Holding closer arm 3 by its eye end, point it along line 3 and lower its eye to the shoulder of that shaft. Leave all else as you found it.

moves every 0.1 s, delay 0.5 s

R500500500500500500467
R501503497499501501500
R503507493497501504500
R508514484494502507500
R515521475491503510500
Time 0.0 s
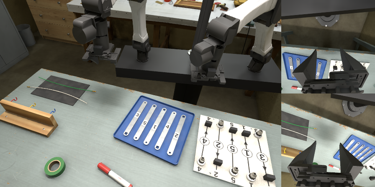C544 R466609407500600501599500484075 L565624401499600499599500484075

R520525468487505512500
R524527465484506512500
R527525465482507511500
R530523468481507509500
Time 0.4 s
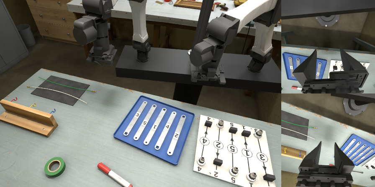C544 R467612404496600498598504483042 L565624401499600499599500484075

R532521471480507507500
R534519475480506505500
R534518478480506503500
R534517481481506501500
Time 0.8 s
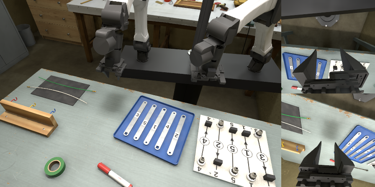C544 R475622392482597481596513475042 L565624401499600499599500484075

R531518486482506500500
R528521490485505499500
R522520495489504499500
R515517498492503499500
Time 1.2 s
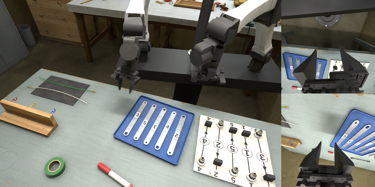C544 R487630381474588460593512465042 L565624401499600499599500484075

R508512500
R503509502499501500500
R501506502
hold
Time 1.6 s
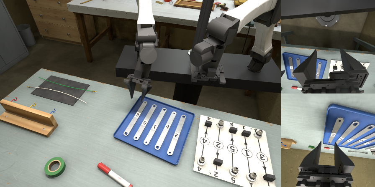C544 R498638377472579446591503458042 L565624401499600499599500484075

hold
R501507499501501500500
R501510496501502499500
R501515493501503498500
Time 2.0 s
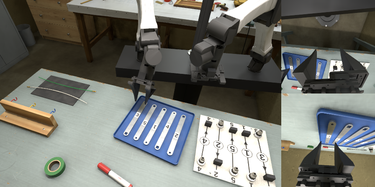C544 R500640376473577443590500457042 L565624401499600499599500484075

R502517489501503497500
R502519490500502497500
R501519493500502497500
R500517497
R499515502501501499500
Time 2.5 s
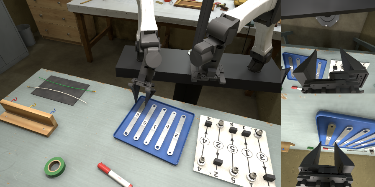C544 R500643376472579445590500455042 L565624401499600499599500484075

R499512505
hold
R499509505502501499460
R499509505502501499460
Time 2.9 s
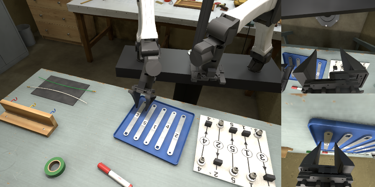C544 R500649374473580446589498454042 L565624401499600499599500484075

R499509505502500499460
hold
R500509505502501499462
hold
R501509505
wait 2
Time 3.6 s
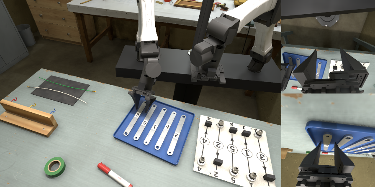C544 R500650374473579445589498454027 L565624401499600499599500484075

hold
R500495496498500499500 L499501497500503501473
R500481488495500500500 L499501493501506502500
R503464484495497500500 L500500490501512503500
R507449481495493500500 L502498486501516504500
R511439478495487500500 L503498482501519504500
R515440479497483500500 L504498481501520505500
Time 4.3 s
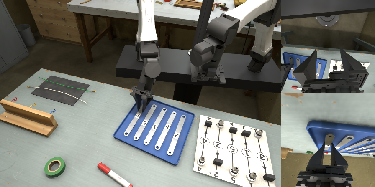C544 R500650374473579445588499453019 L565624401499600499599500484074

R518455483500480501500 L504499480500521505500
R520472486502479501500 L504499480500521505500
R520485488503478500500 L503499479499521505500
R520493487503478500500 L504498479499521505500
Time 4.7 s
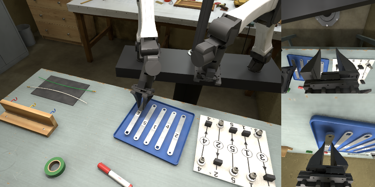C544 R501642373476581446591500458019 L566623398496600500595504468048

R520496486503478499500 L504498478499521506500
R520495486502478499500 L504498477498521506500
R521493485501478499500 L504498477498521506500
R521492485500478498500 L504498477497521505500
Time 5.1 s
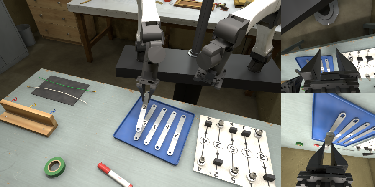C544 R507631371489584447598502482019 L568622391490599501582509444048

R522493485499477498500 L503499477497520505500
R521493486499477497500 L504499477496520505500
R522493486498477497500 L504499476496521505500
R523493486498477496500 L504499475496521506500
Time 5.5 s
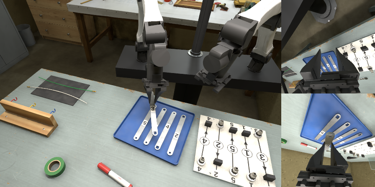C544 R513631369503588453600501509019 L570620383484599502564512424048

R524492487497478496500 L503498475495520506500
R524492487497477496500 L503498475495520505500
R524492487497477495500 L502498474494520505500
R524492487497477494500 L502498474494520506500
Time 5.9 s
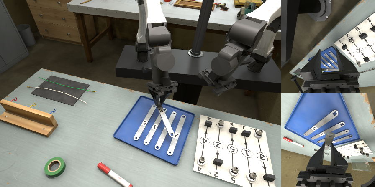C544 R520631367517590460593498536019 L572619376478598502541511409048

R525492488496478493500 L502498476494519505500
R527492489495478493500 L501498477494518505500
R528492490495478492500 L500499482495514504500
R528492490495477492500 L501500487496510503500
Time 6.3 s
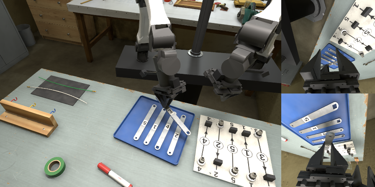C544 R527630365531589467580495560019 L573617367472596502515506401048

R528491490495478491500 L500501491
R528491491494478490500
R529490492494479490500
R528490493494481490500
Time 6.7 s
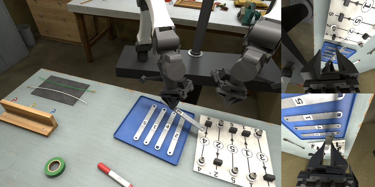C544 R534630363544587476560491579019 L574616359467594501490498400048

R524491493494485491500
R518492494495489492500
R513493495
R510493496
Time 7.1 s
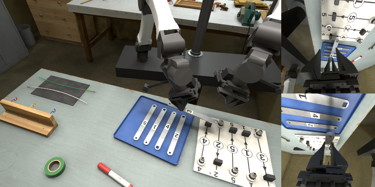C544 R542629362556581487536490593019 L575615357466594501485495401048

hold
hold
hold
L498507497501501500500
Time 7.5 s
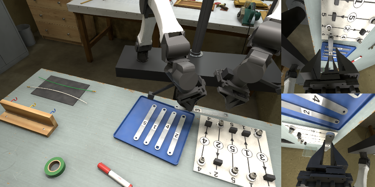C544 R548628361563577493520492598019 L575615357466594501485495401048

L498512497501502500500
L498520496500502500500
L497526496499503500500
L498531498500503499500
L498528497
L496525498
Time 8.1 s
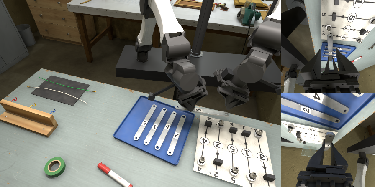C544 R548628361564577493520492598019 L575616357466594501484496401048

L496524499
L497521501
L497517502
hold
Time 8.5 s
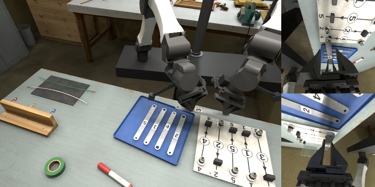C544 R548628361564577493520492598019 L573624356466594501481494402048

hold
hold
L499508503501500498460
L499509503501500498460
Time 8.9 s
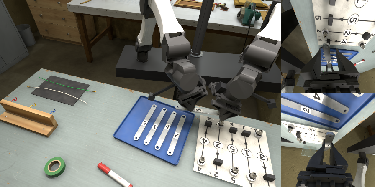C544 R548628361564577493520492598019 L572629354465594500481493402048

L500508503501500499460
L499507500500500499480
hold
hold
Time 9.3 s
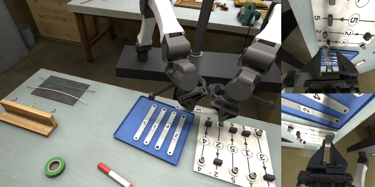C544 R548628361564577493520492598019 L571630355465594500481493402041

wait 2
R508493498499498496526
hold
R508494498
R506497499499498498500
R503495499 L497505501501500501500
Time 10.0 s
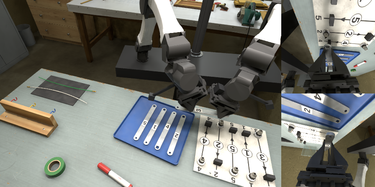C544 R548628360563577493520493598019 L572630355466594501481494402020

R497493500499499500500 L495502501501500502500
R491487500 L495498500500499503500
R486476500498500500500 L498493497499496503500
R481468499 L503488494499492503500
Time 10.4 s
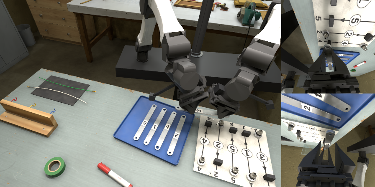C544 R549627360564576493519493598045 L572630355467594501481494402020

R480466500 L509483489498486503500
R482468501 L514480485497481504500
R488474501 L517480483496478504500
R493481501 L518481482496477504500
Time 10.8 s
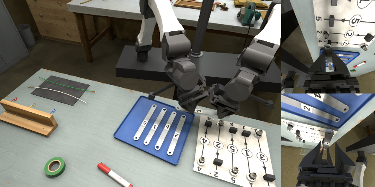C544 R546625360564577494519492598045 L572630355466594500483494402020

L518483483496477504500
L517485484497477504500
L517486485497478503500
L517487485497477504500
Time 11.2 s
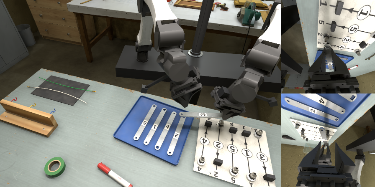C544 R539617361563577493520493598045 L578629352468595494503495400020

L517487485496477504500
L517487485495477504500
L517486485495477504500
L517486485495477505500
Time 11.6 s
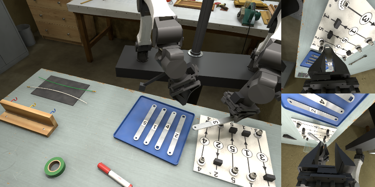C544 R539616361563577493520493598045 L585628347471595485531495405020

L517485485495477505500
L517486485494477505500
L516486485494477505500
L517486485493477506500
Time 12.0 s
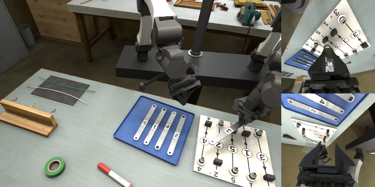C544 R539616361563577493520493598045 L593628344477595478557495418020

L517485484493478506500
L517486485493478505500
L515487485493479505500
L513491486493482505500
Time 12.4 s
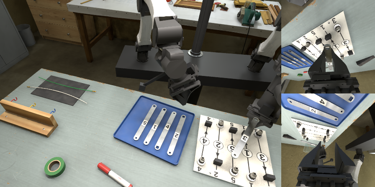C544 R539616361563577493520493598045 L600628341482594471578495438020

L510498488494487504500
L506504490496492503500
L503507491496495502500
L501507491496496501500
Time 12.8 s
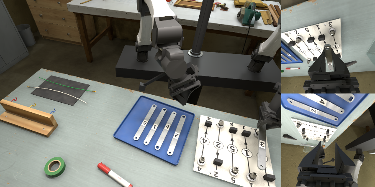C544 R539616361563577493520493598045 L606628338488593464592497461020

L500507492
L501505493
hold
hold
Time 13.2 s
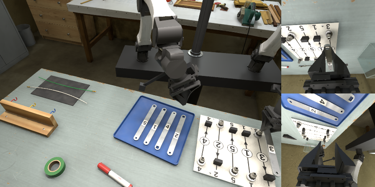C544 R539616361563577493520493598045 L609631337491592463596498472020

hold
hold
hold
L500503494
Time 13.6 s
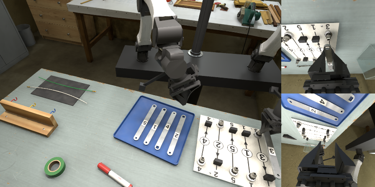C544 R539616361563577493520493598045 L609633337491592461596498473020

L500505494
L501508494
L501509494497498500500
L502509494
L502509494
L500508494497498500500
L500508493
L500508493
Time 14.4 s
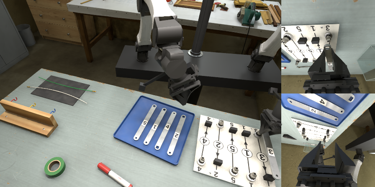C544 R539616361563577493520493598045 L610636337491592462596498473020

L498509495
L500511497499499501500
L500511498500499501500
L499510500501500501500
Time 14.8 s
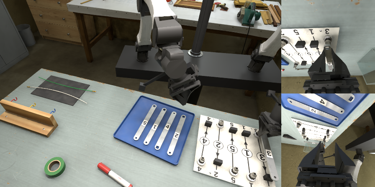C544 R539616361563577493520493598045 L610639337493592462597497474020

L500510500
hold
L499510501
hold
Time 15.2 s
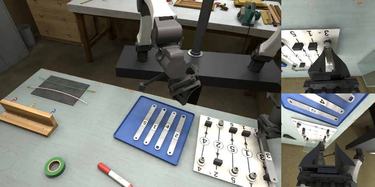C544 R539616361563577493520493598045 L610642337493592461597497475020

hold
hold
L500505501501500500510
L500501502501500500518
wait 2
L500501500
L499499500
L498493499499500501500
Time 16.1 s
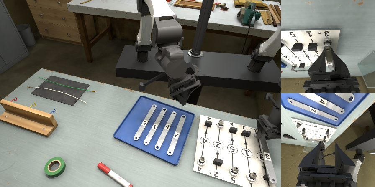C544 R539616361563577493520493598045 L610642337493592461597497474030

L499485498
L498475499498500501500
L498465501
L499456504497499502500
L500450508
L500451511
L500457513
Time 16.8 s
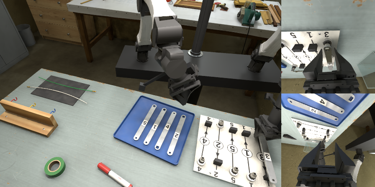C544 R539616361563577493520493598045 L610641338493592462597497474038

R500490499 L500467512
L500475509
L499482504
hold
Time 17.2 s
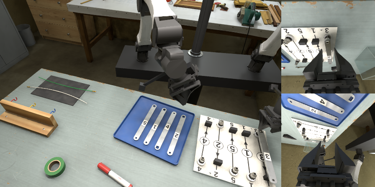C544 R539616361563577493520493598045 L611628341493592462597497475038

hold
hold
hold
hold
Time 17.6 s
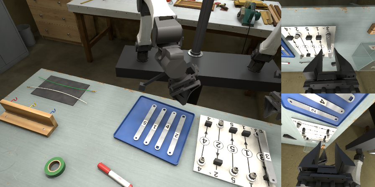C544 R539616361563577493520493598045 L612619345493592462597497475038

hold
hold
hold
hold
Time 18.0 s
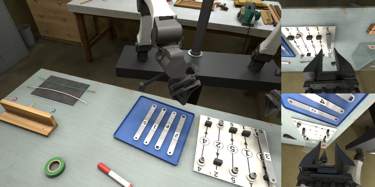C544 R539616361563577493520493598045 L612619345493592462597497475038

hold
hold
hold
hold
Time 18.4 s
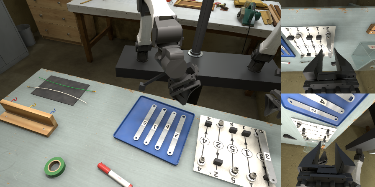C544 R539616361563577493520493598045 L612619345493592462597497475038

hold
hold
hold
hold
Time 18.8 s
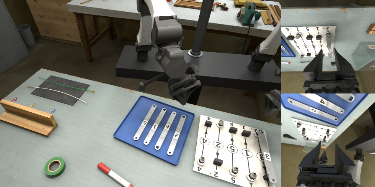C544 R539616361563577493520493598045 L612619345493592462597497475038

done
